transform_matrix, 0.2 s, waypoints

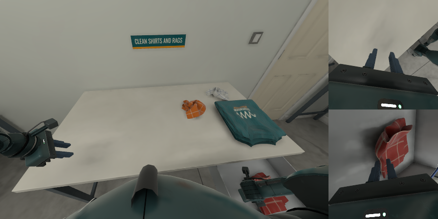R 166 -474 703, 0 -59 -81, 0 -81 59, 19. L 368 352 961, 34 -18 -92, -83 -52 -21, 34. Base. Head -7 43. Camera 112 -10 1380, 73 -9 -68, -12 -99 0
right matrix: 1.000 0.000 0.000 0.166 0.000 -0.810 -0.587 -0.474 0.000 0.587 -0.810 0.703; gripper: 0.019
left matrix: 0.440 -0.832 0.337 0.368 -0.839 -0.515 -0.176 0.352 0.320 -0.205 -0.925 0.961; gripper: 0.034
base: 0.000 0.000 0.000
head: -0.120 0.749

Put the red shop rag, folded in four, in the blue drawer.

right matrix: 1.000 0.000 -0.001 0.166 0.000 -0.830 -0.558 -0.473 0.000 0.558 -0.830 0.712; gripper: 0.023
left matrix: 0.440 -0.832 0.337 0.368 -0.839 -0.515 -0.176 0.352 0.320 -0.205 -0.925 0.960
head: -0.122 0.750
